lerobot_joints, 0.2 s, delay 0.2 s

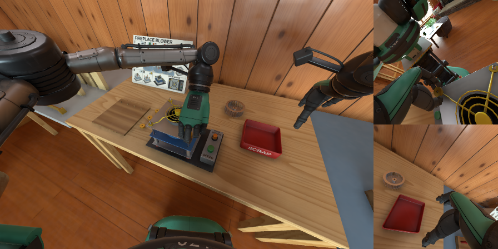R joints 82 81 -62 132 -120 96 -100, 441 -323 221, 0 0 -100, 82 -57 0, 96, tips 15 -12 123, 21 106 124, 4 106 125, -13 107 122, -28 104 102. L joints 106 17 -98 87 129 -104 -121, 383 20 169, 1 0 -100, 98 -20 1, 22, tips 15 -27 125, 24 -63 126, 7 -63 126, -10 -40 66, -22 -39 60. Torso joints 239. Base. Head 4 41. Camera 139 6 488, 66 5 -75, 7 -100 -1
{"right_j1.pos": 81.8, "right_j2.pos": 80.9, "right_j3.pos": -62.0, "right_j4.pos": 131.5, "right_j5.pos": -120.4, "right_j6.pos": 96.2, "right_j7.pos": -100.2, "right_grip.pos": 100, "right_thumb_x.pos": 15.0, "right_thumb_y.pos": -12.0, "right_thumb_z.pos": 123.1, "right_index_x.pos": 21.1, "right_index_y.pos": 105.6, "right_index_z.pos": 124.2, "right_middle_x.pos": 4.0, "right_middle_y.pos": 106.2, "right_middle_z.pos": 125.3, "right_ring_x.pos": -12.5, "right_ring_y.pos": 106.7, "right_ring_z.pos": 121.6, "right_little_x.pos": -28.1, "right_little_y.pos": 104.4, "right_little_z.pos": 102.2, "left_j1.pos": 105.6, "left_j2.pos": 17.1, "left_j3.pos": -98.4, "left_j4.pos": 86.6, "left_j5.pos": 128.9, "left_j6.pos": -104.1, "left_j7.pos": -120.7, "left_grip.pos": 22, "left_thumb_x.pos": 14.5, "left_thumb_y.pos": -26.5, "left_thumb_z.pos": 124.6, "left_index_x.pos": 24.1, "left_index_y.pos": -62.6, "left_index_z.pos": 125.7, "left_middle_x.pos": 6.7, "left_middle_y.pos": -63.5, "left_middle_z.pos": 125.7, "left_ring_x.pos": -10.3, "left_ring_y.pos": -39.9, "left_ring_z.pos": 66.0, "left_little_x.pos": -21.6, "left_little_y.pos": -39.3, "left_little_z.pos": 59.7, "t1.pos": 238.7, "forward.pos": 0.0, "left.pos": 0.0, "turn_left.pos": 0.0, "pan.pos": 4.0, "tilt.pos": 41.1}

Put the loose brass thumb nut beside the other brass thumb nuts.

{"right_j1.pos": 81.8, "right_j2.pos": 80.9, "right_j3.pos": -62.0, "right_j4.pos": 131.6, "right_j5.pos": -120.4, "right_j6.pos": 96.2, "right_j7.pos": -100.2, "right_grip.pos": 100, "right_thumb_x.pos": 14.9, "right_thumb_y.pos": -11.9, "right_thumb_z.pos": 123.1, "right_index_x.pos": 21.1, "right_index_y.pos": 105.6, "right_index_z.pos": 124.3, "right_middle_x.pos": 3.9, "right_middle_y.pos": 106.2, "right_middle_z.pos": 125.3, "right_ring_x.pos": -12.6, "right_ring_y.pos": 106.7, "right_ring_z.pos": 121.6, "right_little_x.pos": -28.2, "right_little_y.pos": 104.3, "right_little_z.pos": 102.2, "left_j1.pos": 106.8, "left_j2.pos": 29.8, "left_j3.pos": -99.6, "left_j4.pos": 95.5, "left_j5.pos": 134.0, "left_j6.pos": -83.0, "left_j7.pos": -91.2, "left_grip.pos": 5, "left_thumb_x.pos": 17.0, "left_thumb_y.pos": -40.6, "left_thumb_z.pos": 121.3, "left_index_x.pos": 22.9, "left_index_y.pos": -56.9, "left_index_z.pos": 124.0, "left_middle_x.pos": 6.1, "left_middle_y.pos": -56.0, "left_middle_z.pos": 123.1, "left_ring_x.pos": -10.2, "left_ring_y.pos": -40.3, "left_ring_z.pos": 61.3, "left_little_x.pos": -20.4, "left_little_y.pos": -39.3, "left_little_z.pos": 56.4, "t1.pos": 238.5, "forward.pos": 0.1, "left.pos": 0.0, "turn_left.pos": 0.0, "pan.pos": 4.0, "tilt.pos": 41.0}
